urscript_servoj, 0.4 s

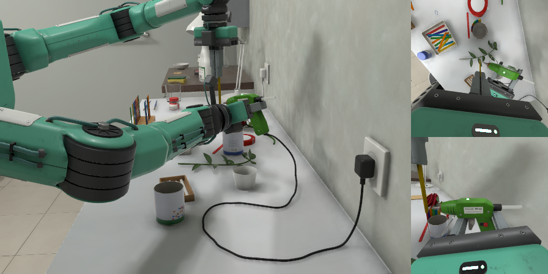R joints 75 4 -91 75 157 25 79, 734 241 182, 68 74 -3, 69 -62 37, 55. L joints 103 46 -88 87 98 -102 -81, 643 297 271, 1 1 -100, 84 -54 0, 1. Torso joints 524. Base. Camera 637 -801 438, -3 95 -30, 100 2 -4
servoj([1.3162, 0.0673, -1.5932, 1.3103, 2.7401, 0.4377, 1.3860]) # right
rq_move(127) # right
servoj([1.8043, 0.7996, -1.5362, 1.5194, 1.7105, -1.7752, -1.4073]) # left
rq_move(253) # left
set_torso([0.524])
set_base([0.000, 0.000, 0.0000])

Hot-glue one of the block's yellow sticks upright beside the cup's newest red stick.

servoj([1.7904, 0.7852, -1.5354, 1.4982, 1.7090, -1.7643, -1.4138]) # left
rq_move(254) # left
